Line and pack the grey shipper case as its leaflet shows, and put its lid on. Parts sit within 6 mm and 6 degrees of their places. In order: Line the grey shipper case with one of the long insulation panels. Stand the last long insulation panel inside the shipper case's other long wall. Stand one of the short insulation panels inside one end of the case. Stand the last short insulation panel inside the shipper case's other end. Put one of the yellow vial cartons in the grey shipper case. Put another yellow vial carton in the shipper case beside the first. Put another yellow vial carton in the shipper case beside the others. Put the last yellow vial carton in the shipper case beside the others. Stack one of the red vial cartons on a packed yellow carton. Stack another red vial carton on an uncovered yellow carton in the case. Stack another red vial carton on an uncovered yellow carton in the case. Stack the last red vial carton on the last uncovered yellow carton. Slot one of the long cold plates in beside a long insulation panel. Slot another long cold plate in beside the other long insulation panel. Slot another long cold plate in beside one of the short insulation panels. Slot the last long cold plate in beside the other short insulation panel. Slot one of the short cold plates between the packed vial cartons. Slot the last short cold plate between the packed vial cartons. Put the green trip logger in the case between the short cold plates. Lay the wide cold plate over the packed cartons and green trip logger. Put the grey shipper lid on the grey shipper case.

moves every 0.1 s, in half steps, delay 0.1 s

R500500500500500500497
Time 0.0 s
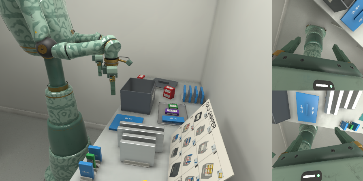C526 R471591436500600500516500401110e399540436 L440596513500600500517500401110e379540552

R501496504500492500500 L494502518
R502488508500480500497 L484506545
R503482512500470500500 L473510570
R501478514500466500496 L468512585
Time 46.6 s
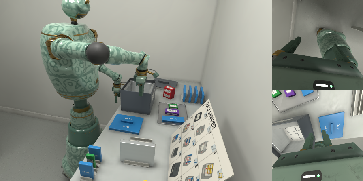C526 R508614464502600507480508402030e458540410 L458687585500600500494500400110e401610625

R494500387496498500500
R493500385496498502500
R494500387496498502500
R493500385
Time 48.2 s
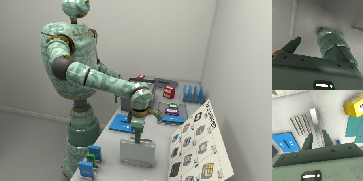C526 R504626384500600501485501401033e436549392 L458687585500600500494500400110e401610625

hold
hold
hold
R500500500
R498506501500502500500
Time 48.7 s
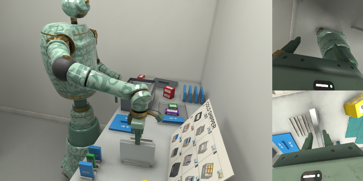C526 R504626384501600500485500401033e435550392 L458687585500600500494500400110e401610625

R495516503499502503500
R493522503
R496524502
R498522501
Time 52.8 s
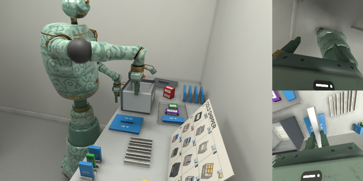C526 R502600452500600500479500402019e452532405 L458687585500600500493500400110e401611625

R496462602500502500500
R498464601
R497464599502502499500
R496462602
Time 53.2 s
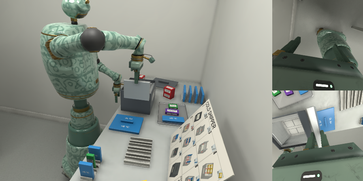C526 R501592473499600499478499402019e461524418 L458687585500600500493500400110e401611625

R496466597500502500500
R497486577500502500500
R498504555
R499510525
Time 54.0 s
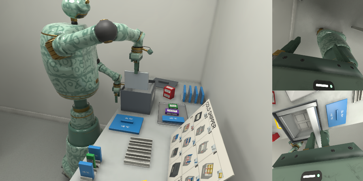C526 R501588494500600500476500403019e467521431 L458687585500600500494500400110e401611625

R499546498
R499548498500502500500
R500534500
R498530501498500501500
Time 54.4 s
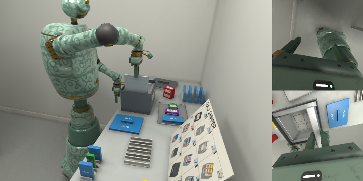C526 R501596494500600500476500403019e469526431 L458687585500600500494500400110e401611625

R499534503
R500552504494500501500
R502570504490500503500
R506584504488500503500
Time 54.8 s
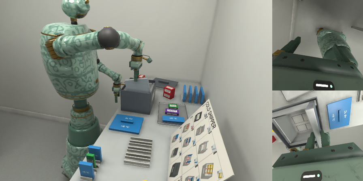C526 R500604495499600497476497403020e472530435 L457687585500600500494500400110e401611625

R510586502490500503500
R511582499489500501500
R508574498
R504562498496500502500
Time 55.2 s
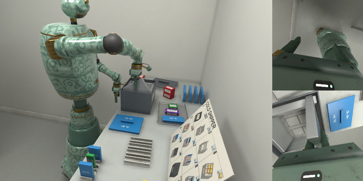C526 R501619496498599489475489404020e475537441 L457687585500600500493500400110e401610625

R498560496
R507502501501500502500
R504502500
hold
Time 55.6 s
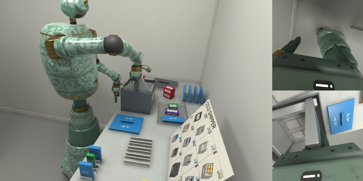C526 R502618496501599489475489404020e475536441 L458687585500600500494500400110e401611625

hold
hold
R499502498499500503500
hold
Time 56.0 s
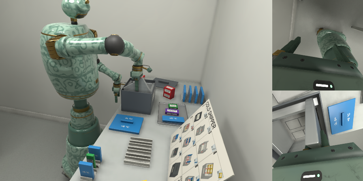C526 R503619496501599489475490404020e475536441 L458687586500600500494500400110e401611625

R499500498
R497494499
R496488500
R495484503
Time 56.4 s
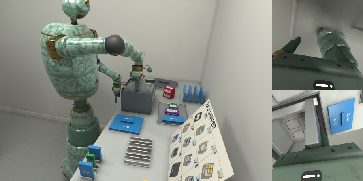C526 R502618496500599488475489404020e474536441 L458687585500600500493500400110e401611625

R495480503
R498462501
R499440498
R500412500
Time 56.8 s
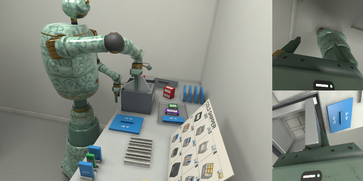C526 R502612496500599488475489404020e473530440 L458687585500600500494500400110e401611625

R498398496
R492396484497494504500
R484410463497488508500
R471450432494480516500
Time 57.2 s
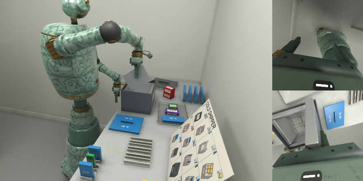C526 R501592494500599488478488403020e469518437 L458687586500600500494500400110e401611625

R463488405493472521500
R457510392493468523500
R456514390494468525500
R455516393494470525500
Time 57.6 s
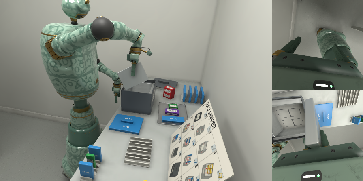C526 R493589474489598483499483401020e462519422 L458687585500600500494500400110e401611625

R455516393494470525500
R455516393497468526500
R456514390498468528500e453530434
R456514390500470527500
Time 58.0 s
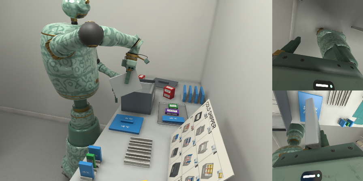C526 R484592452476594477524483405020e452524408 L458687585500600500494500400110e401610625

R457514392500470527500
R454514391501470529500
R456516395501472529500
R457520397502472528500
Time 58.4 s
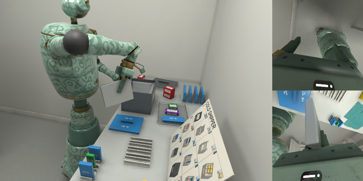C526 R475595430464589472547491412020e441530397 L458687585500600500494500400110e401610625

R464528411502476523500
R477548442501484515500
R490564476
R497570495499498503500
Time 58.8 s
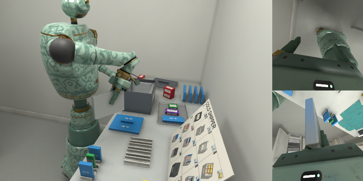C526 R469603415457584468559499419020e437536393 L458687585500600500494500400110e401610625

R499570498
R497570499
R498568501
R498568501
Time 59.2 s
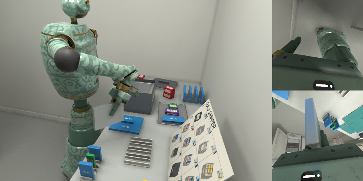C526 R469617414456583467559500420020e439544394 L458687585500600500493500400110e401610625

R498570501
R500568500
R500568500
R500564500
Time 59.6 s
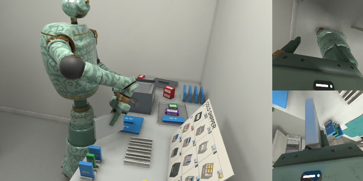C526 R469632414456583467559500420020e442552396 L458687585500600500494500400110e401610625

R500552500
R499530503
hold
hold
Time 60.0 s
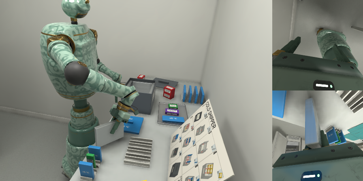C526 R469642414456584467559499420020e443556397 L458687585500600500494500400110e401610625

hold
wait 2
R499498498
hold
hold
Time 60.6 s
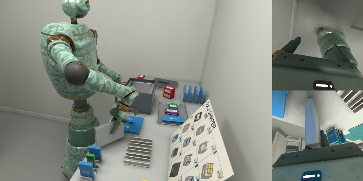C526 R468641414456584467559499420020e443556397 L458687585500600500494500400110e401610625

R500498500
R500500500502500499500
R500506500
R500510500501500497500
R500510500503500496500
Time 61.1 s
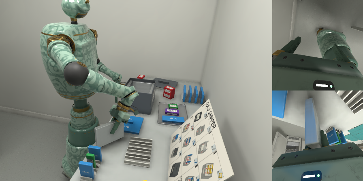C526 R469642414457584468559500420020e443557397 L458687585500600500494500400110e401610625

R498508501
R498510501
R500510500
R500508500
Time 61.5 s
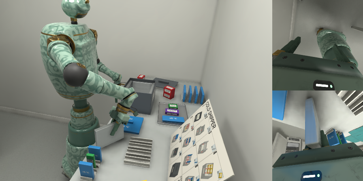C526 R469644414458585469560500420020e442558397 L458687585500600500494500400110e401610625

R500506500
hold
R498498501
hold
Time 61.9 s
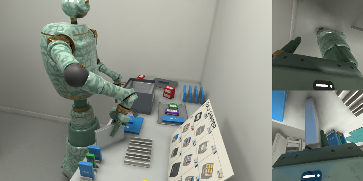C526 R469645414458585469559500420020e442558397 L458687585500600500493500400110e401610625

hold
hold
hold
R500500500
R500500500500500500514
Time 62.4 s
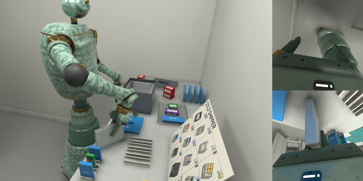C526 R469645414458585469559500420020e442558397 L458687585500600500494500400110e401610625

hold
hold
hold
R503492501
R510478506
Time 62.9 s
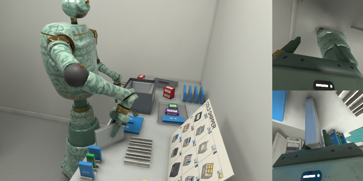C526 R469645414458585469560500420034e443558397 L458687585500600500494500400110e401610625

R520458515
R528442522
R532434525
R531438523
